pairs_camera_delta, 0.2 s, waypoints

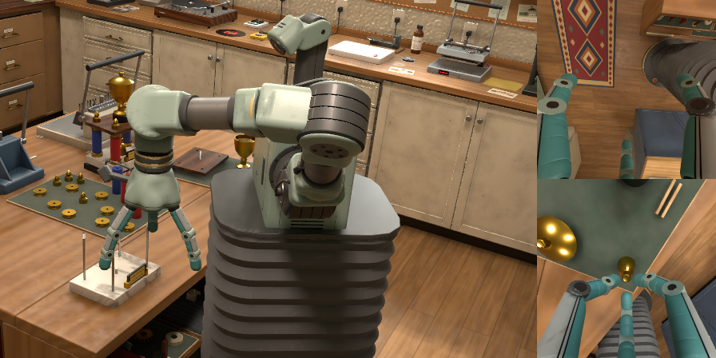R -1 -30 2312, -9 91 41, 89 26 -37, 23, tips 0 -19 147, 17 10 147, -17 10 147. L -193 116 1163, -9 91 41, -12 -42 90, 142, tips 0 82 147, 71 -41 147, -71 -41 147. Base. Camera 1019, 9 -91 -41

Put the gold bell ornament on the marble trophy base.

R: position x=-2 y=+25 z=+12 grip=-23 thumb thumb_x=+0 thumb_y=+6 thumb_z=+0 index index_x=-7 index_y=-4 index_z=+0 middle middle_x=+8 middle_y=-5 middle_z=+0 | L: position x=+0 y=+0 z=+0 | base forward=+0 left=+0 turn_left=+0.0
